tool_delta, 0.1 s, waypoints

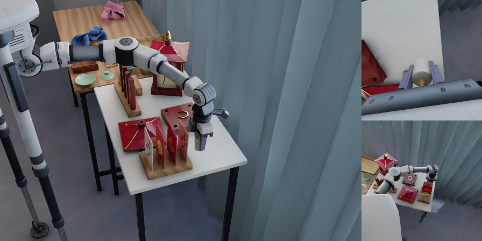R 83 1011 1100, -2 100 -1, 35 -1 -94, 36. Camera 1090, 1 63 77, 100 -1 0

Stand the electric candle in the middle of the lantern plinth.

R501468433500500500497
